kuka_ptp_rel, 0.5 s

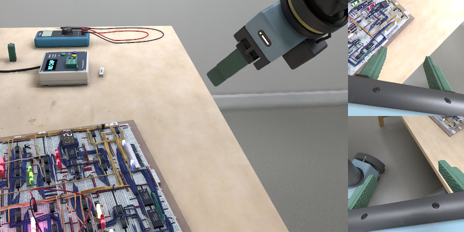R joints 60 32 -43 95 107 -87 111, 443 -65 233, -19 76 -62, 85 44 29, 110. L joints -33 54 63 130 -94 81 6, 327 465 228, 69 -21 -69, -13 -98 17, 66. Torso joints 211. Camera 98 929 414, 51 -73 -46, -81 -58 3

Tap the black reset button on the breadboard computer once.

L: PTP_REL {A1 2.58, A2 18.45, A3 -21.32, A4 -3.79, A5 -18.56, A6 -8.56, A7 31.76}
L: GRIP(0.3)
